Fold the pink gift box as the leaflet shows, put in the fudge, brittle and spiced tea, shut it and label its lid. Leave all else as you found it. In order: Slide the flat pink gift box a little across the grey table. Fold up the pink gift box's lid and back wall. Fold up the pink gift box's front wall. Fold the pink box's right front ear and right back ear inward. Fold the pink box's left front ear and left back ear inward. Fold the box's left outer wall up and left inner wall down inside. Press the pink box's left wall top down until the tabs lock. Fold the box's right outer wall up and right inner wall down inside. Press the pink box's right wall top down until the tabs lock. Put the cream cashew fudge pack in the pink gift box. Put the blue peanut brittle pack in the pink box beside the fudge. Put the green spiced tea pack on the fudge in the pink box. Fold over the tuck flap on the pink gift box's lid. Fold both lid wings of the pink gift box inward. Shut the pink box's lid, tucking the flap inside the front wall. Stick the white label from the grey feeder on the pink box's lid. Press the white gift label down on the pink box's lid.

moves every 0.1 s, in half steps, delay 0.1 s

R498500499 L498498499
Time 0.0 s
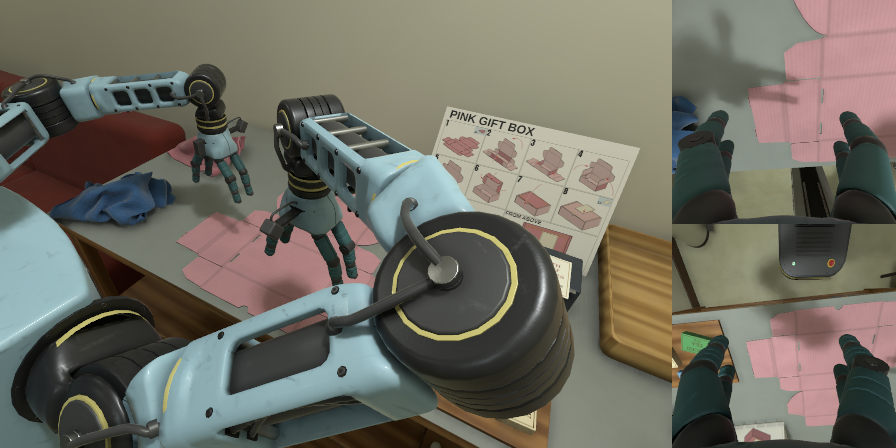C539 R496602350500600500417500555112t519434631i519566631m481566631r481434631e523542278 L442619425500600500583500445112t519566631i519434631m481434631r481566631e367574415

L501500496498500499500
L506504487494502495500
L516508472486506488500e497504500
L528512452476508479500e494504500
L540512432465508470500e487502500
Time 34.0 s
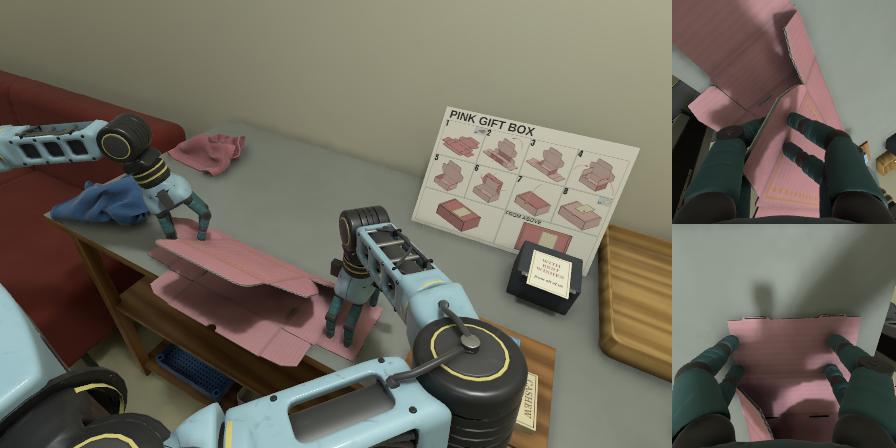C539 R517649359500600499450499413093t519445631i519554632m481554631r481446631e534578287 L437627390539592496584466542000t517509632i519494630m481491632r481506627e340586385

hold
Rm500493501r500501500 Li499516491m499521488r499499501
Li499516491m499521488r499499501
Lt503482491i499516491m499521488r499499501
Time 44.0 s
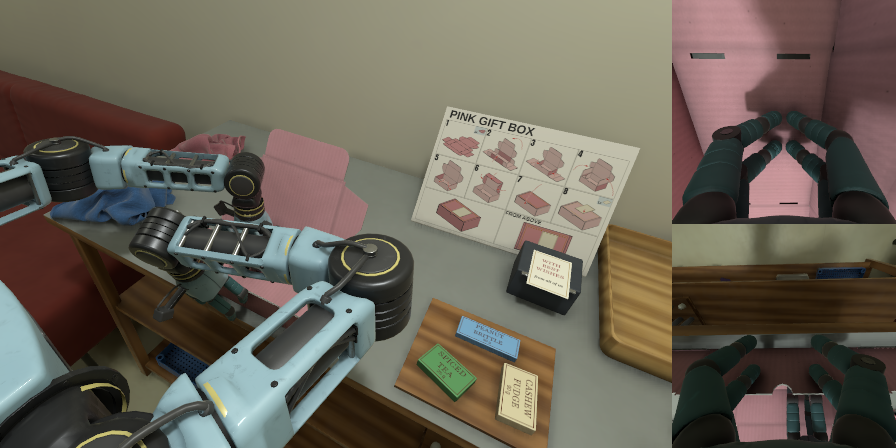C539 R456640364515595527412500548056t519464631i519536631m481537631r481465632e516579315 L464648394500600501548499588004t519510631i519490631m481490631r481510631e388589386

R525520545
Rr500499500
hold
R506506508500502500500 Lm500498501r500499500
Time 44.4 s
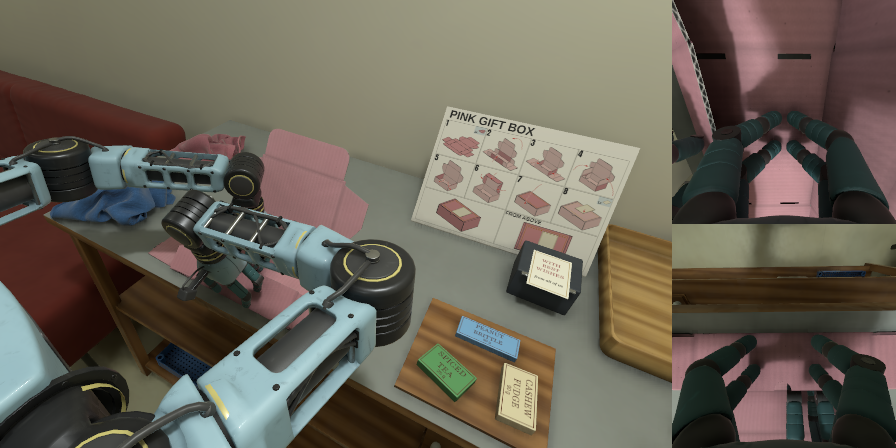C539 R459642370513596524412500548056t519464631i519536631m481537631r481464631e516580316 L464648394501600501548499588005t519511631i519490631m481489631r481511631e388589385

Lt500498500i500498501
Rm500499500r500499500
Lr500498500
hold
Rr500499500 Lt500497499m500499501
Lr500498499
hold
Lt499500500r500497499
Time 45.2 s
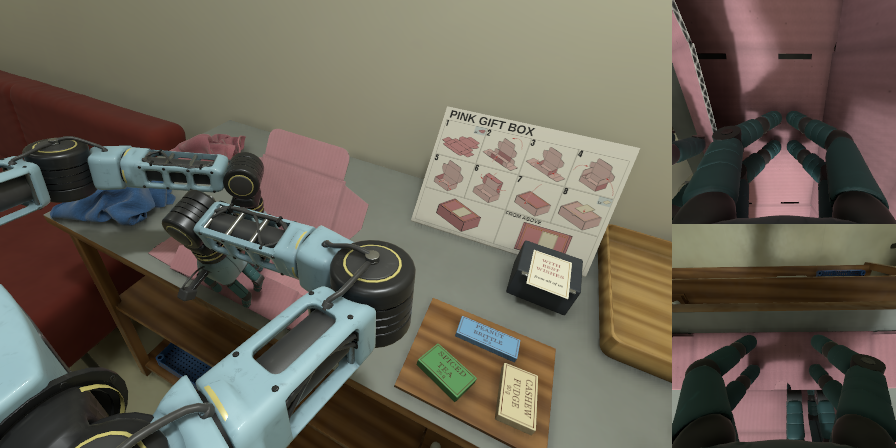C539 R459642370513596524412500548056t519464631i519536631m481537631r481464631e516580315 L464648394501600501548499588002t519509631i519490631m481490631r481512631e388589386

Lt500501500i500497502
R503504500 Lt500502500
R488492474504502498500e501490498 Lt500502501
R470484443510502495500e500482500 Lt500502501i500496502r500498500
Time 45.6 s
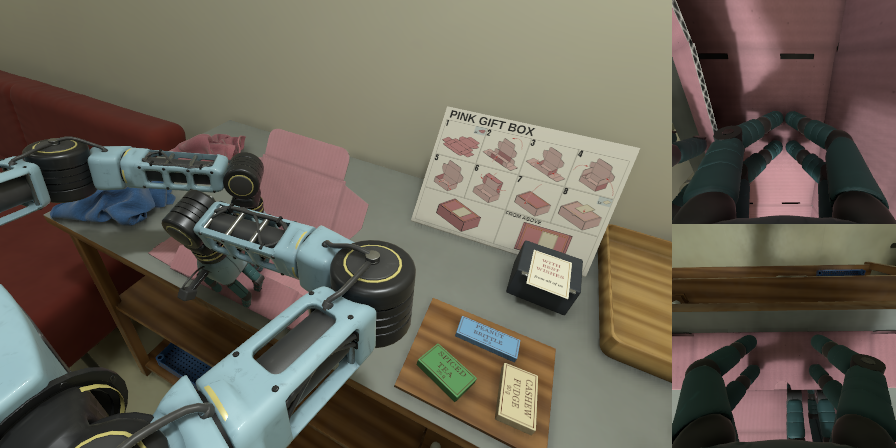C539 R459642369513596525412500548056t519464631i519536631m481537631r481464631e516579315 L464648394500600500548500588002t518509631i519491631m481491631r481510631e388589385

R458498420515502492500e491488508 Li500495502
R461518414516498490500t500494500i500506500m500505501r500494500 Lm500497502
R502520420507488492500t500482500i500518500m500518500r500483500 Lt500502501r500500501
R547512430494476498500r500483500 Lt500503501r500501500
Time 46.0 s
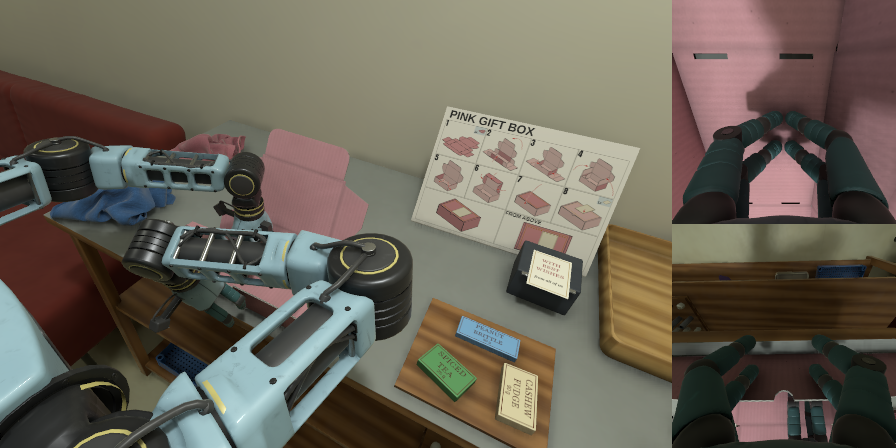C539 R453643355518592534411500546068t519457632i519541631m481541632r481458631e516578315 L464648394500600500548500588002t518509631i519491631m481490631r481508631e388589385

R583504434485470503500
R592504436482468506500
R592504445483468504500 Li500495502r500501500
R592504455485470503500 Li500494503
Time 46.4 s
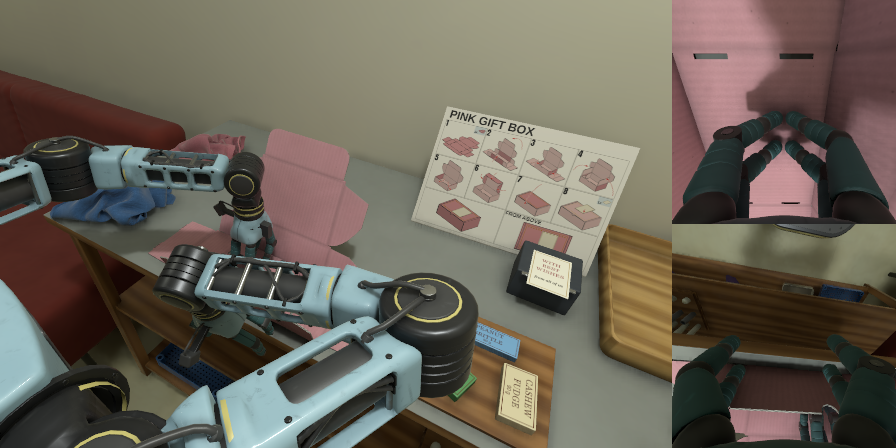C539 R469644343509595529404501528091t519446631i519553631m481553631r481446631e531577295 L464648394500600500548500588002t518509631i519491631m481491631r481509631e388589386

R592506466486474501500
R593506474486476501500 Lt500503502m500496502
R593506477487478502500
R593508477487478502500 Lt500504502i500493503
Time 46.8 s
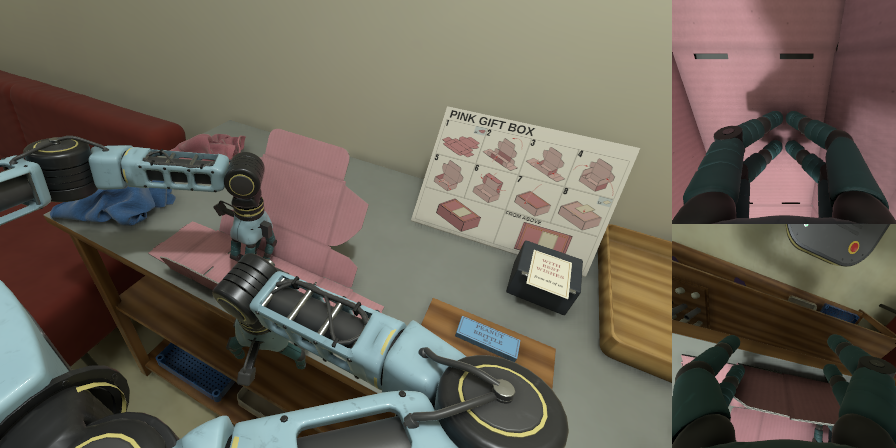C539 R485645337503597522401501511091t519446631i519553631m481554631r481446631e537578272 L464648394500600500548500588002t518509631i519491631m481491631r481509631e388589385

R592508479489478501500 Lt500504501
R586506479490480499500
R559504487493486499500
Li500492502
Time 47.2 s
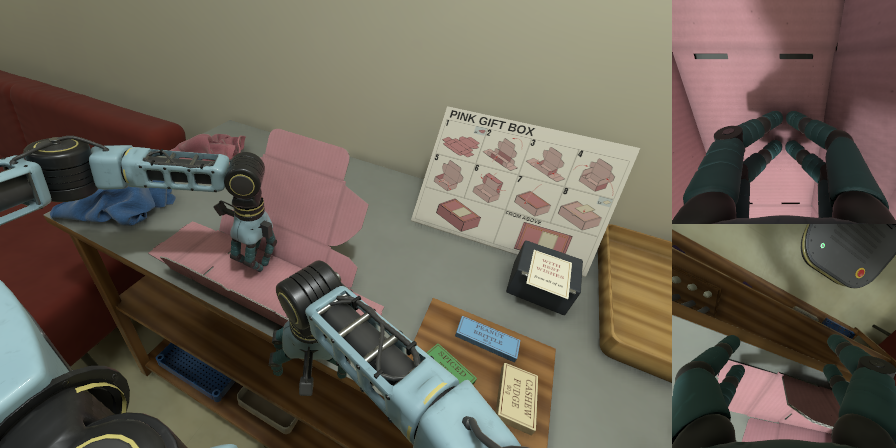C539 R501646333499599516400500499091t519446631i519554631m481554631r481446631e537579258 L464648394500600500548500588003t518510631i519491631m481491631r481509631e388589385

hold
Lm500495501
hold
Lm500495502
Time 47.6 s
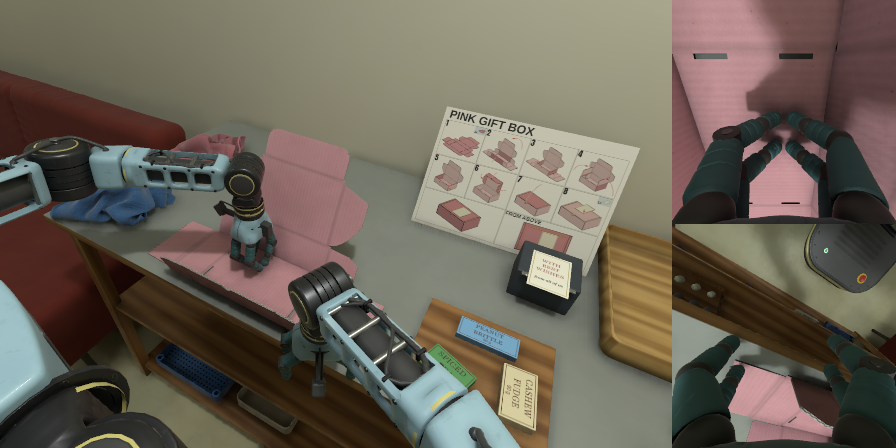C539 R501646333500599516400500498091t519446631i519554631m481554631r481446631e537579258 L464648394500600500548500588004t518510631i519490631m481490631r481509631e388589385

Lt501504502i500493503
R499500502 Lr500501501
hold
R500500503
hold
R499500502
hold
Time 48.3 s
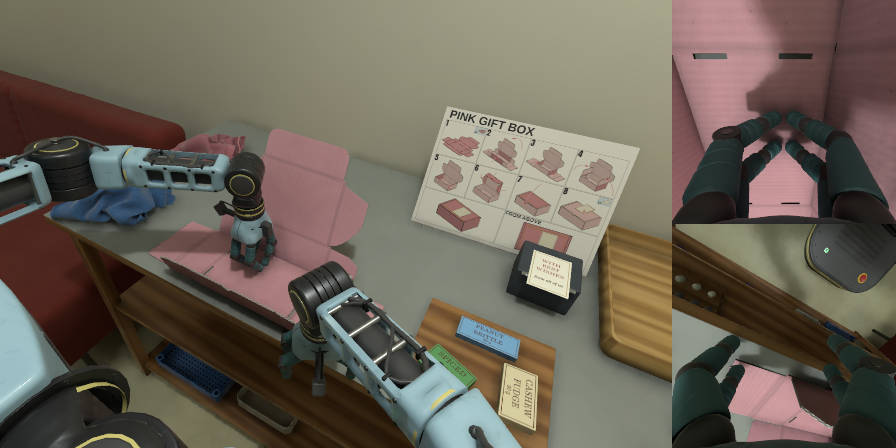C539 R501646333500599516400500498091t519446631i519554631m481554631r481446631e537579258 L464648394500600500548500588004t519510631i519490631m481490631r481509631e388589385

Lt500505501m500496502r500502500
R505502510
R516506524e500492518
R530506542500492500500
R543504561500482500500
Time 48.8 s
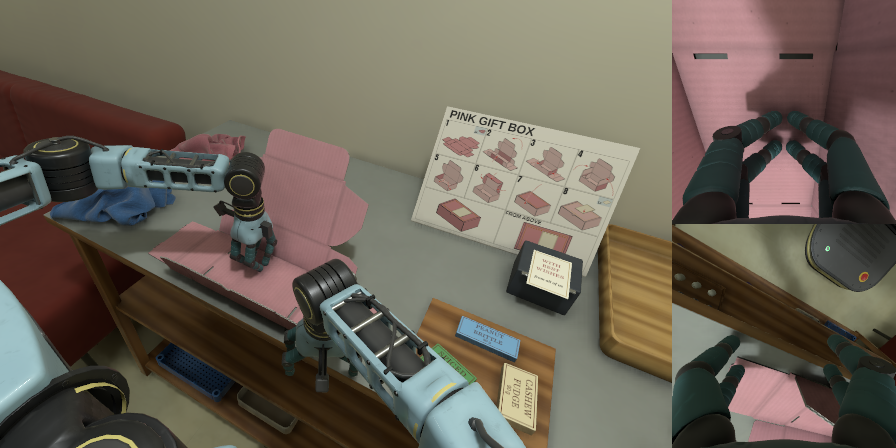C539 R504647337500599516400500497091t519446631i519554631m481554631r481446631e537578261 L464648394500600500548500588005t519511631i519490631m481490631r481510631e388588385

R541502575500474500500 Lt500503502i500492503r500501501
R529500586500470500500
R508500592501468498500 Lm500495502
R487498592501466498500e487490586 Lt500503501m500495502
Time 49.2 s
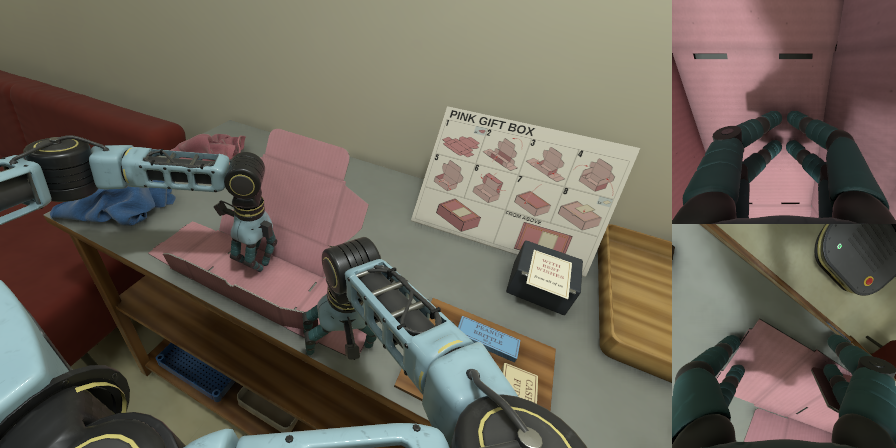C539 R510647351496599515402499478091t519446631i519554631m481554631r481446631e537577273 L464648394500600500548500588005t519511631i519490631m481490631r481510631e388588385

R465500584501466498500
R446498572501464498500
R466498549503470500500 Lt499502501
R523496517
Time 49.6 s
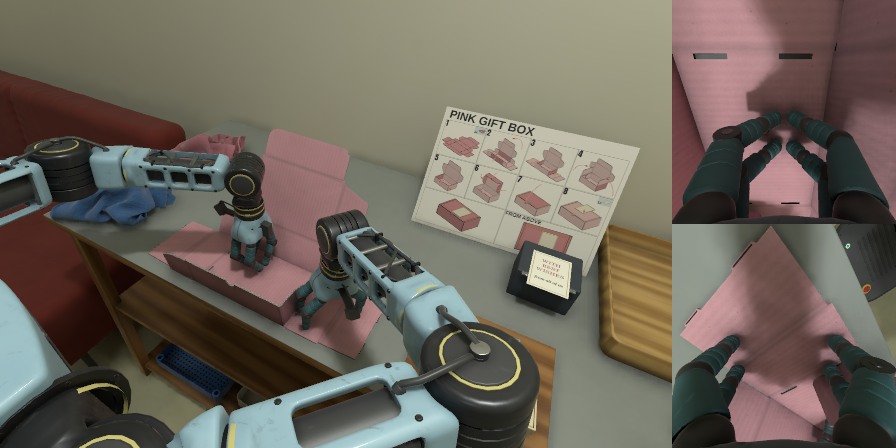C539 R504647365493599513410500457091t519446631i519554631m481553631r481446631e534577287 L464648394500600500548500588005t519511631i519490631m481490631r481510631e388589386

R566496503503482500500m500501500
R575498514500462500500
R563498531500442500500m500501500
R550500540500432500500e486502538
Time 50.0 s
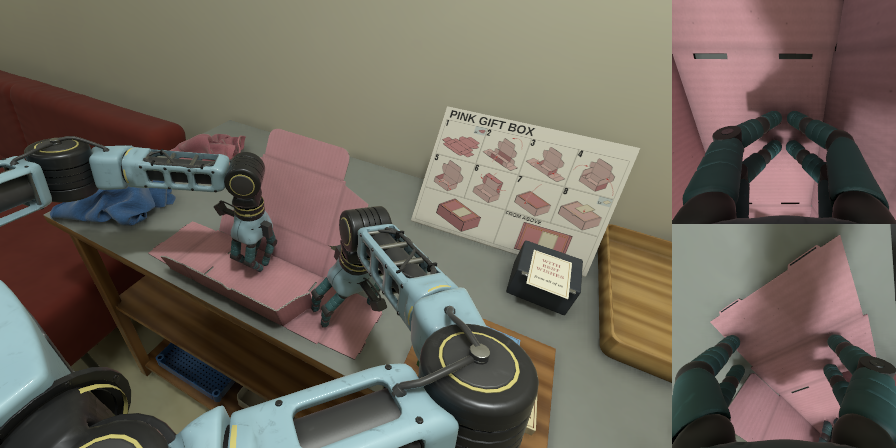C539 R515647367490599512421499439091t519446631i519554631m481554631r481446631e534578287 L464648394500600500548500588005t518511631i519490631m481490631r481510631e388589386

R534500540501432498500
R513502534501430498500 Lm500496502
R488504514501438498500 Lr500501500
R467504483501450498500 Lt500501501
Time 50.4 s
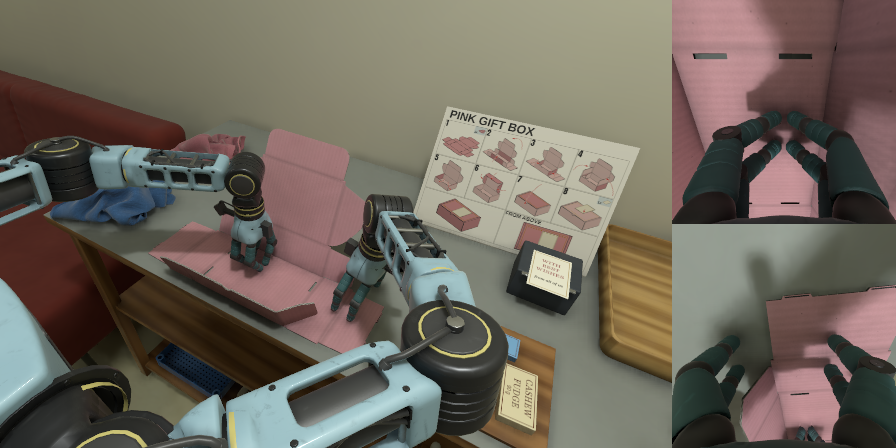C539 R519647373485599507454499411091t519446631i519554631m481554631r481446631e531579294 L464648394500600500548500588005t518511631i519490631m481490631r481510631e388589386

R451502458501468498500
R438500447500488500500
R430500459500506500500 Lr500499500
R429500484500522500500r500501500e499490502
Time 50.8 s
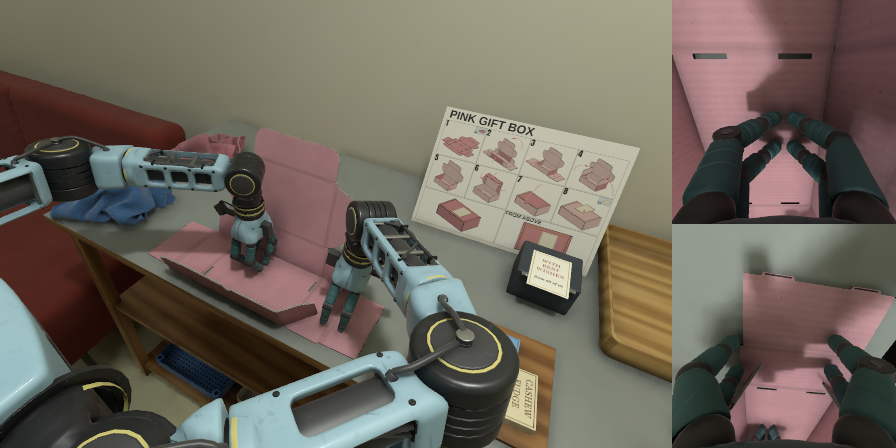C539 R509647365486599506465501406091t519446631i519554631m481554631r481445631e533579289 L464648394500600500548500588005t518510631i519490631m481490631r481511631e388589386

R433502511499526502500
R437500525497520500500
R438500529497510500500 Li500494502
R440500530500504500500
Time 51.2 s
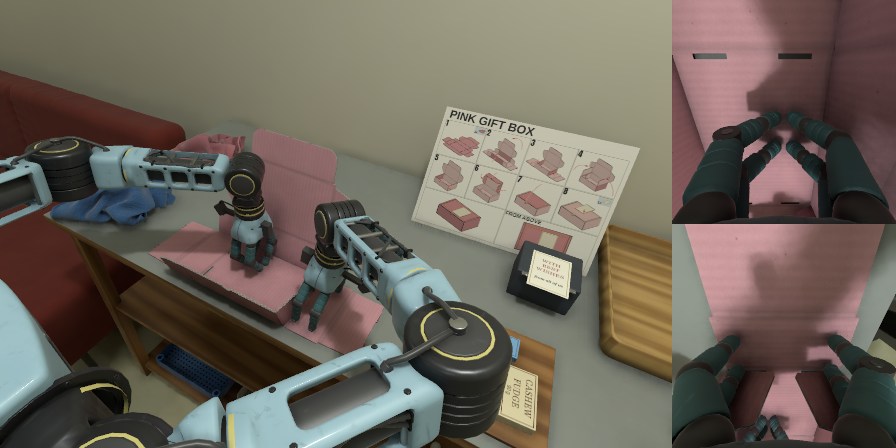C539 R497647368487599507453500412091t519446631i519554631m481554631r481446631e531578294 L464648394500600500548500588005t518510631i519489631m481490631r481510631e388589386

R439500532 Lt500501500
R439500532
R451500524 Lm500497501
R473502513
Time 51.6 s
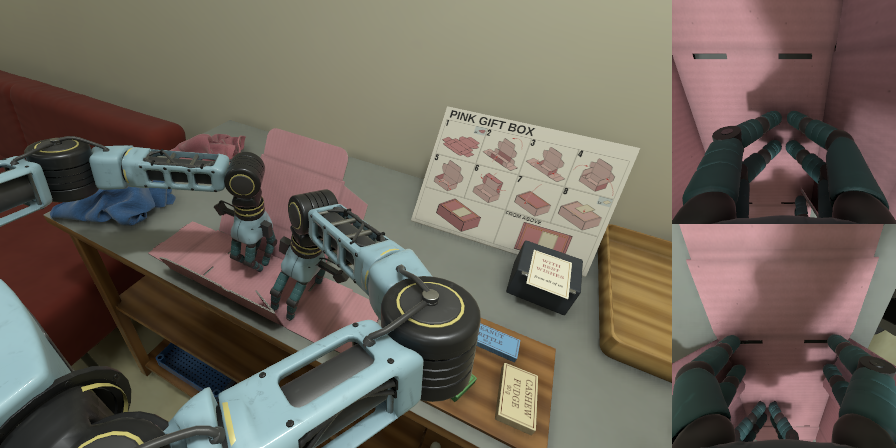C539 R487647373486599507452500412091t519446631i519554631m481553631r481447631e527578302 L464648394500600500548500588005t518510631i519490631m481490631r481510631e388589386

hold
R499500502r500498500
Rm500501499
hold
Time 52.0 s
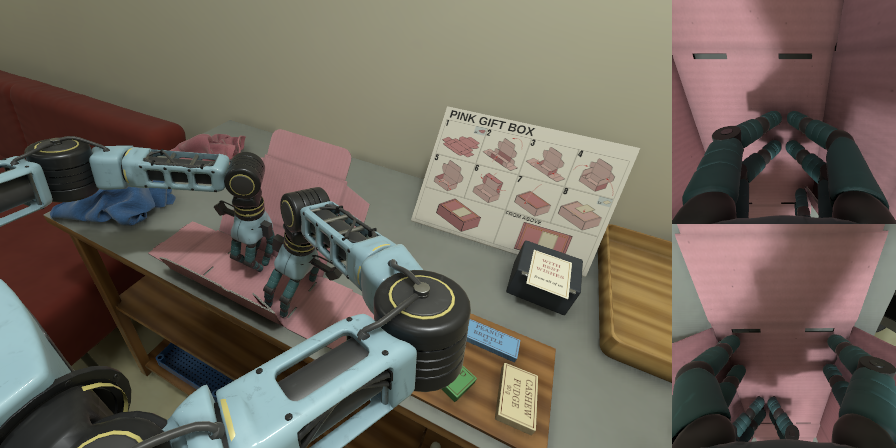C539 R486647374486599508452500412091t519446631i519554631m481553631r481447631e526579303 L464648394500600500548500588005t518510631i519490631m481490631r481510631e388589386

R511500493m500502499
R533500483r500498500e514492478 Lr500501500
R552500473m500502500
R561500468
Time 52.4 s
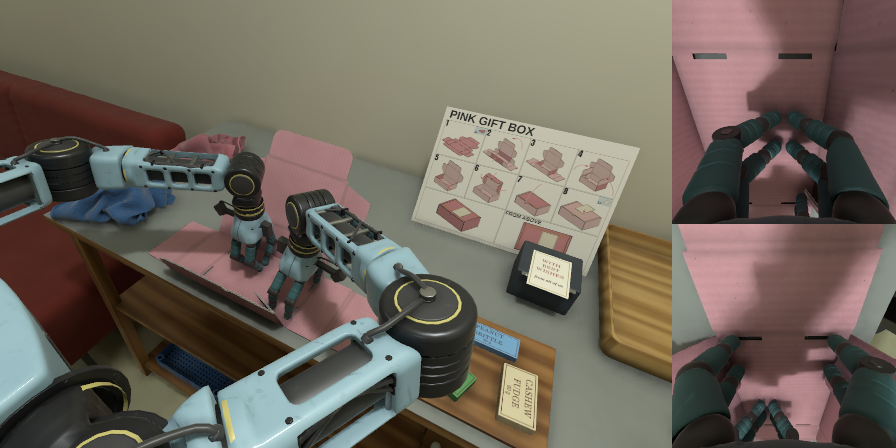C539 R491647372486599508453500412091t519446631i519554631m481554631r481446631e529578299 L464648394500600500548500588005t518510631i519490631m481490631r481510631e388589385

R563500467
R560500467
R550476472495500493500t500511500i500488500m500488500r500511500 L495498496t500514500i500481501m500483501r500514500
R533434483489500482500m500487500 L491468495t500529499i500465499m500468499r500530499
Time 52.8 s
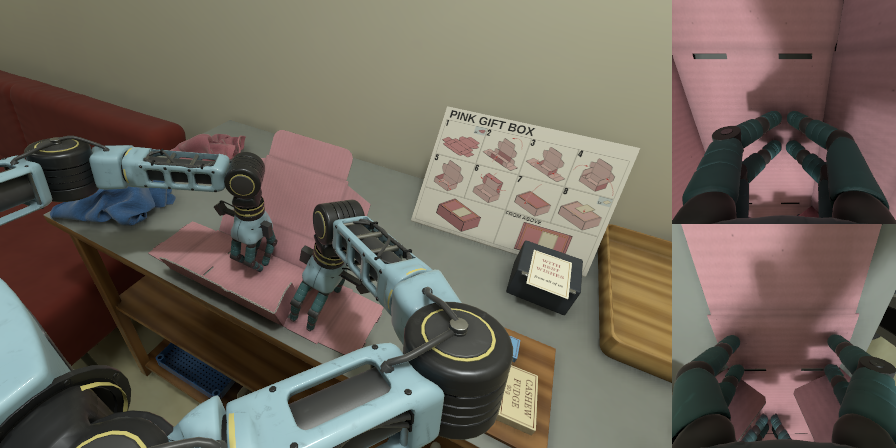C539 R502646365487599507452500412087t519448631i519552631m481553631r481447631e533578290 L464648394500600500548500588009t518513631i519488631m481488631r481512631e388589386

R505400497488500477500t500511500i500488500m500487500r500511500e485444524 L484434491t500541498i500450496m500452497r500542498
R478386507488500480500t500511500i500488500m500488500r500511500 L472404484t500534499i500462496m500463497r500535499
R452400519492500485500t500511500i500488500m500488500r500511500 L454396477500490500500t500518500i500483499m500481499r500521500e461450514
R429428534t500511500i500488500m500488500r500511500 L435398468499474502500i500498501m500496500r500508500
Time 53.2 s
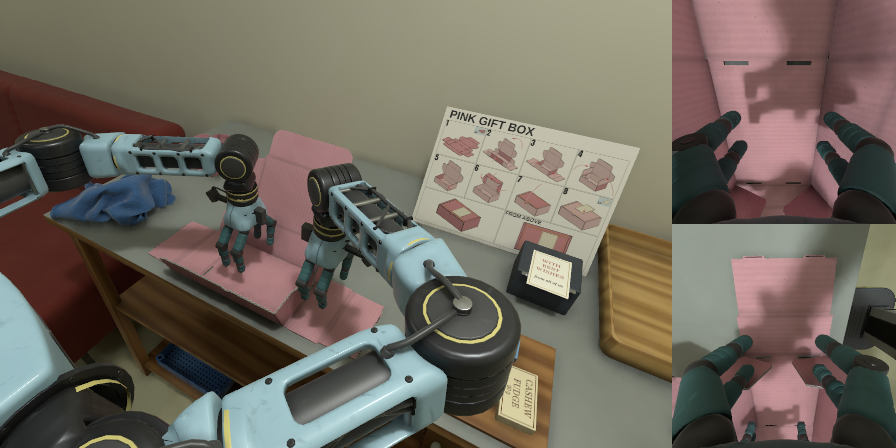C539 R501628366499600501452500412057t519464631i519537631m481537631r481461631e530568295 L460634392501600501547499588096t518554631i519442629m481444630r481552631e383582388

R411464545t500512500i500488500m500488500r500512500 L418418469498460499500m500501501
R402498550t500507500i500493500m500489500r500512500e446490575 L403446472497452497500t500499500i500503501
R404532547t500506500i500495500m500495500r500505500 L392474479495446493500
R415564541t500504500i500496500m500496500r500506500 L385492483497442492500
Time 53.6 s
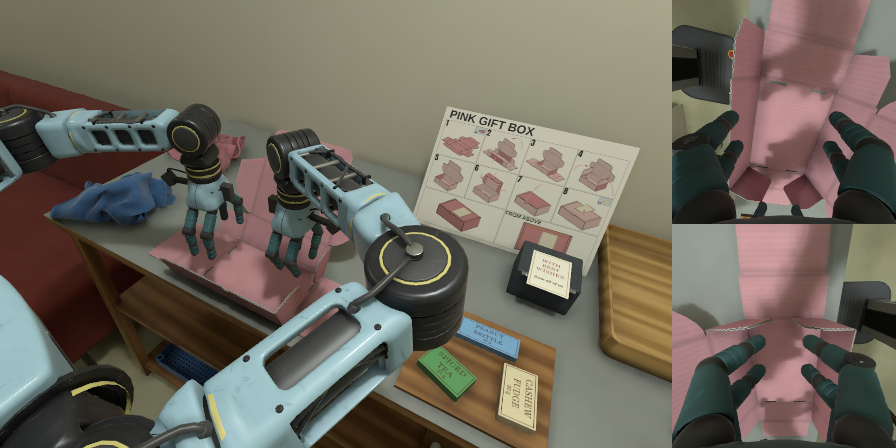C539 R485626375500600499452499412036t519474632i519526631m481525631r481473632e521566308 L443623387503600501520499598093t518554631i519445631m481445631r481554631e366578390

R436586529t500504499i500495499m500496499r500505499 L384504485498440490500
R462598517t500507498i500489497m500490498r500511497 L388512486498440490500
R482582506t500500499i500499500m500499500r500502500 L393518490499440492500
R494548500 L399526492499440492500
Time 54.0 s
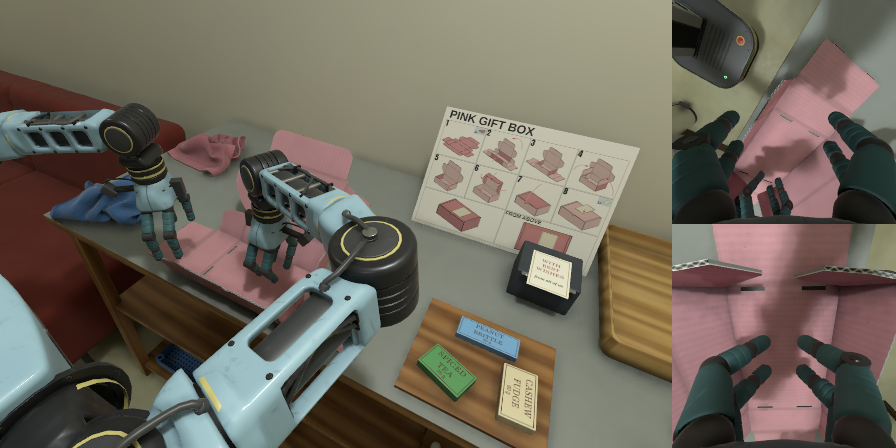C539 R476642380500600499452499412023t519480630i519519630m481519630r481480630e515574316 L423624385511599503483499598092t518554631i519446631m481445631r481554631e342580386

Rt500497501r500497501 L405534497500442494500
L412540498500446494500
L435554502501458496500
L466576505
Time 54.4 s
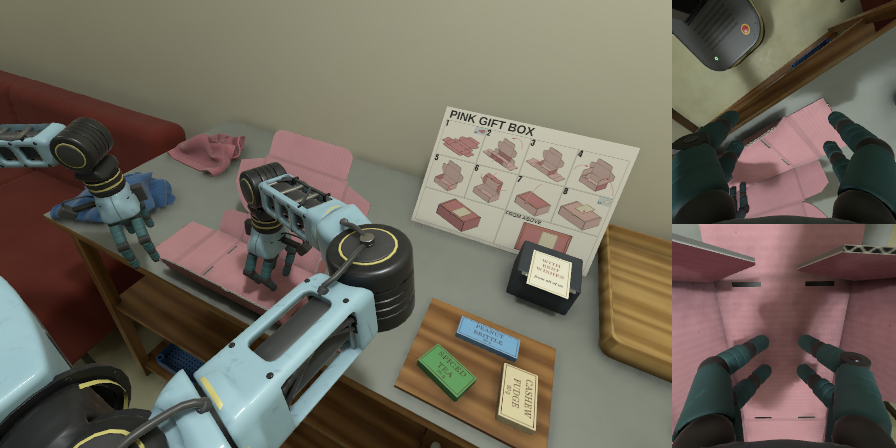C539 R475644380500600500452500412029t519477631i519523631m481522631r481477631e515575316 L407632386514599508451500587092t518554631i519446631m481445631r481554631e324582376

L490574505
L500546503
hold
hold
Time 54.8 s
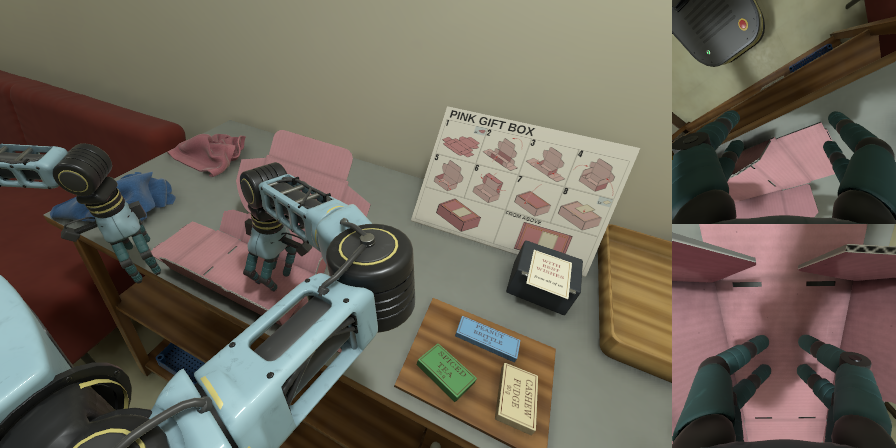C539 R476644380500600500452500412030t519477631i519523631m481523631r481477631e515575316 L406642387513599508448500585092t518554631i519446631m481445631r481554631e323585375

hold
hold
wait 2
R502500494 L504498498
hold
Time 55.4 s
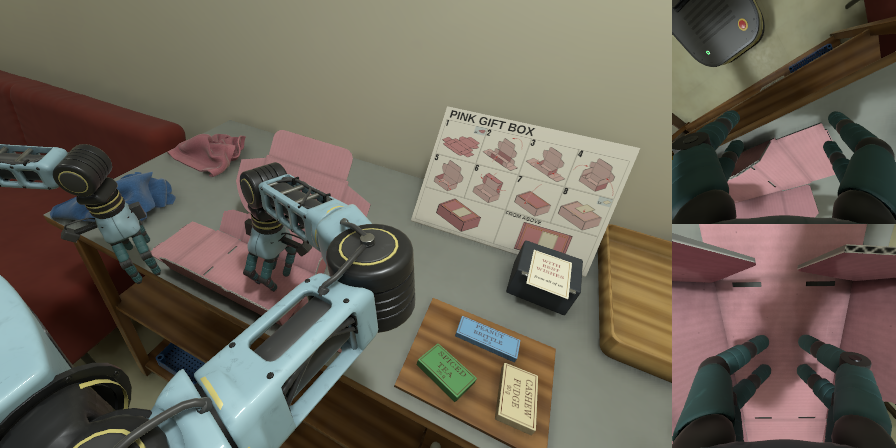C539 R475644380500600500452500412030t519477631i519523631m481523631r481477631e515575316 L406641387513599508448500585092t518554631i519446631m481445631r481554631e323585375

hold
hold
hold
R498514499e496504505 L506520502500498500500
R498528499e492510509 L510538506
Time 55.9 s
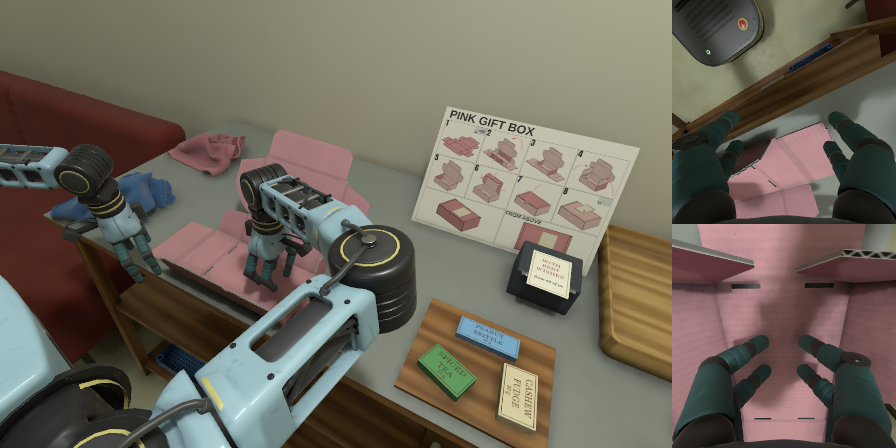C539 R476644380500600500452500412030t519477631i519523631m481523631r481477631e515575316 L406642387513599508448500585092t518554631i519446631m481445631r481554631e323585376

R498534499e492514509 L510534506
R498530499e495514506 L506516508500502500500
L514502530501510498500
L526500559501520498500
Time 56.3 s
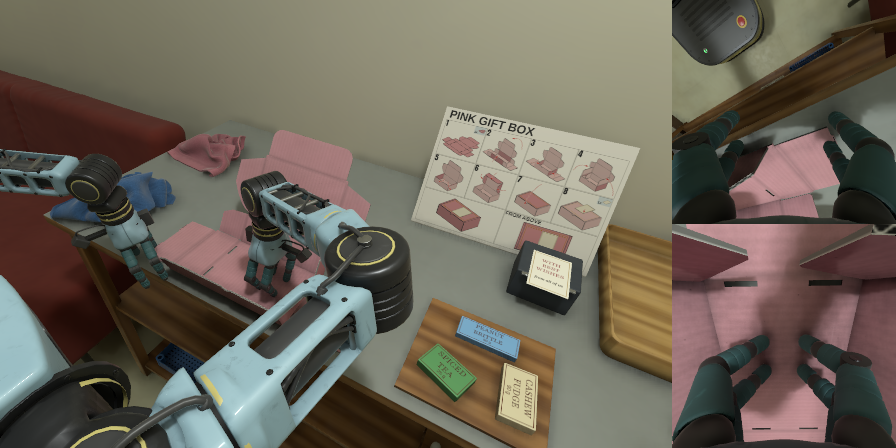C539 R475648380500600500452500412029t519477631i519523631m481522631r481477631e515576316 L408647389513599508448500586092t518554631i519446631m481445631r481554631e326586377

R500516497 L545500573500528500500
Rm500502501 L561500570502532501500m500501500
L576498552503534500500e574502540
Ri500501501m500502501 L585498533503534500500
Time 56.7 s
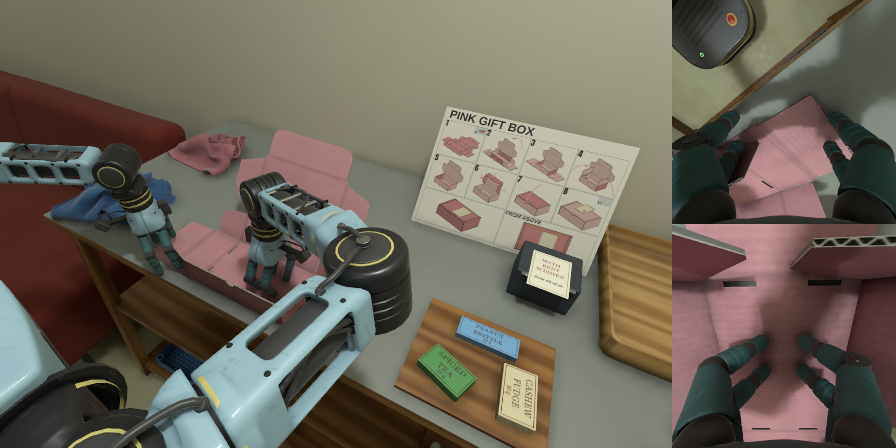C539 R475648380500600500452501412029t519477631i519522631m481522630r481477631e515576316 L417647401514599505464501593092t518554631i519446631m481445631r481554631e336588383

L590498509501534498500
Ri500502501m500503501 L582498494501534498500
L532498512501524498500
R500516497r500500501 L479496543503516500500
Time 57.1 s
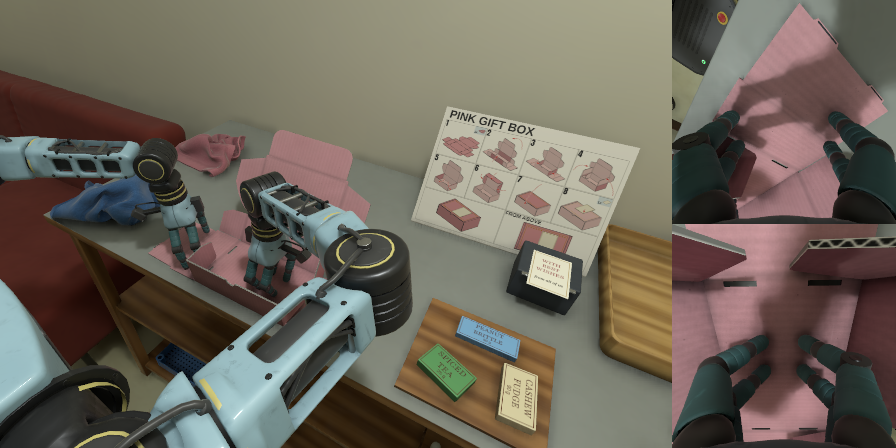C539 R475648380500600500452500412029t519477631i519522631m481522631r481477631e515577316 L432647403515599502486501599092t518554631i519446631m481447631r481554631e349588388

L463496568501528498500
Rm500503502 L479496574500548500500
L500498571500564500500m500499500
Rr500499501 L512500563503570500500
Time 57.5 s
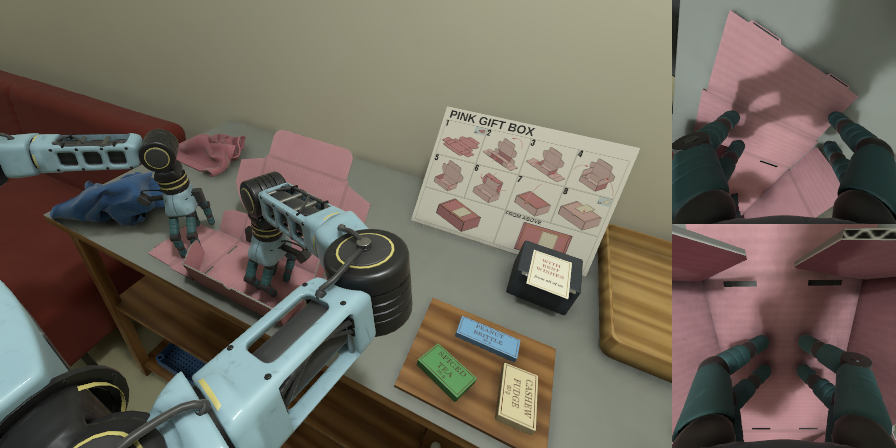C539 R475648380500600500452500412029t519477631i519523631m481522631r481477631e515577316 L427646414515599498508501600092t518554631i519446631m481447631r481554631e349588388

Rm500504502 L519502543503572500500
Rt500500501 L521504518503568500500
Ri500502502 L510502479502556501500e516496503
L496502446500540500500e481494497
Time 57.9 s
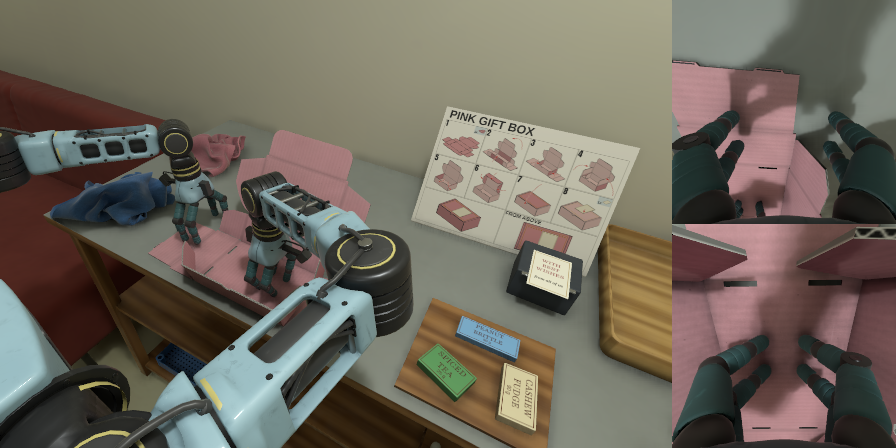C539 R475648380500600500452500412029t519477631i519523631m481522631r481478631e515577316 L431647421513599492550500587092t518554631i519446631m481446631r481554631e356589389

Rm500504501 L490500420
L495500411500500500500
Ri500503501 L517500425500484500500
Rm500505501r500498500 L538500443500476500500r500499501
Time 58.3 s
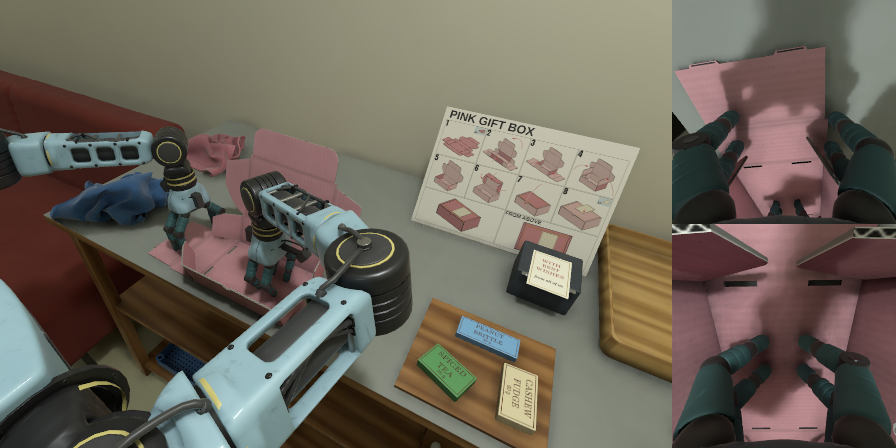C539 R475648380500600500452500412029t519477632i519522631m481522631r481477631e515577316 L429647407513599491559500581092t518554631i519446631m481446631r481555631e350588388

L552500458499478502500
L558500463499484502500
L560500467
Rt500500499 L560500467
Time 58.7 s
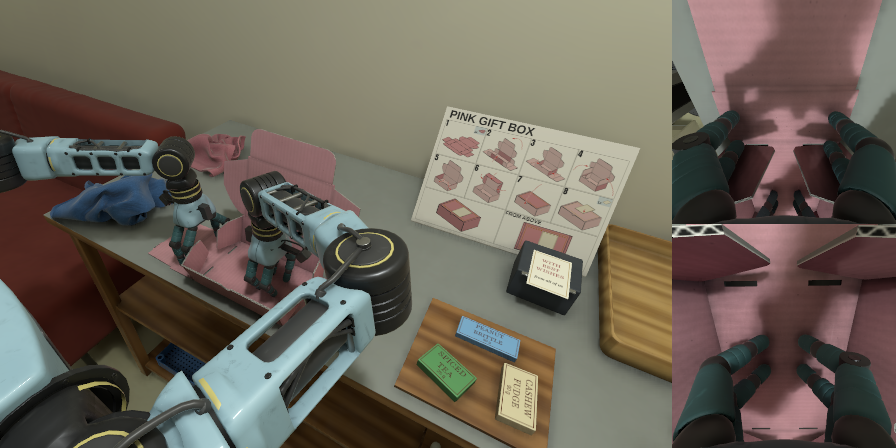C539 R475648380500600500452500412029t519477631i519523631m481522631r481477631e515577316 L438647399513599493548500588092t518554631i519446631m481446631r481554631e357589389

Rm500506501 L561500468498500499500
L556500472
L538500480
hold
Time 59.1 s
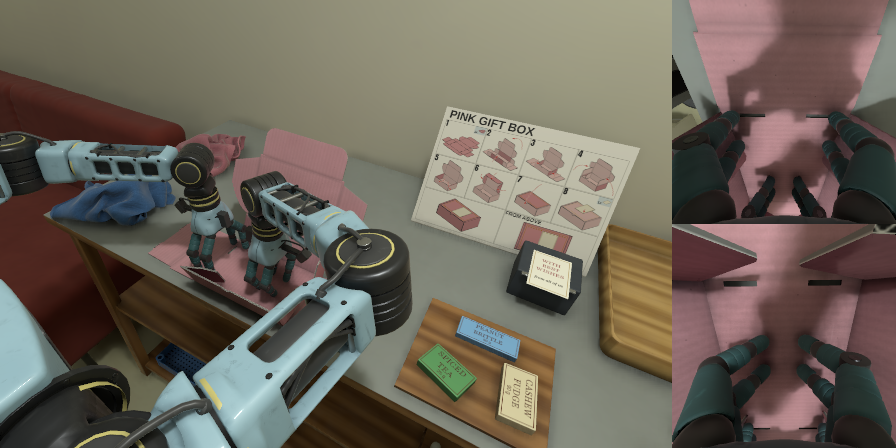C539 R475648380500600500452500412029t519477631i519523631m481522631r481477631e515577316 L448647394513599492547500588092t518554631i519446631m481447631r481553632e366590389

Ri500504501 Lr500501499
Lm500498500
Rr500499501
Rm500506501 L496500502r500502499
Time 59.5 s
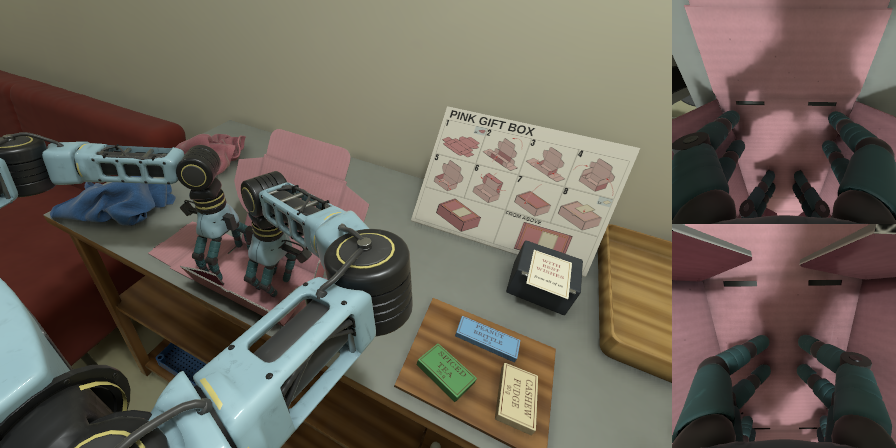C539 R475648380500600500452500412029t519477631i519523631m481523631r481477631e515577316 L449647393514599492547500588092t518554631i519446631m481447631r481553631e366590389

Rt500500501 L477500512e479494500
L456502523e463492500
Rt500499501 L443500530r500502500
L439500532r500502500
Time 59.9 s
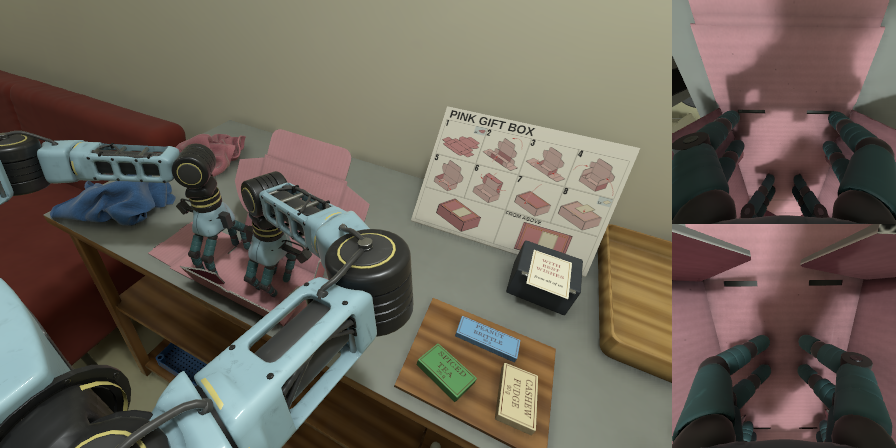C539 R475648380500600500452500412029t519478631i519523631m481524631r481477631e515577316 L445647396514599493547500588092t518554631i519446631m481446631r481554631e360589389

Rm500505502 L437500533
L436500532t500493500i500506500m500505500r500493500
L426496537503500505500t500487500i500512500m500511500r500487500
L417490542505500510500t500488500i500512500m500512500r500487500
